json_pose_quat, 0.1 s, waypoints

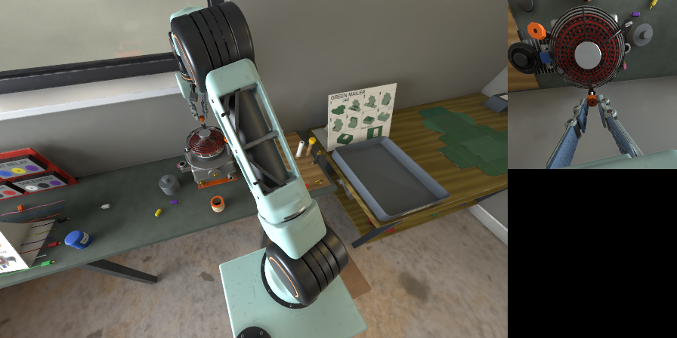R 678 109 1070, 21 3 -98, -13 99 0, 22. Base. Camera -10 110 1539, 57 -20 -79, -33 -94 0
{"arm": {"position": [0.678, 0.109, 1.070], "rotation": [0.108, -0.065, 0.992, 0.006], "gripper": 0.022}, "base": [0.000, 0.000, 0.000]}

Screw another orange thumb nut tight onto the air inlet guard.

{"arm": {"position": [0.678, 0.110, 1.065], "rotation": [0.101, -0.059, 0.993, 0.005], "gripper": 0.000}}
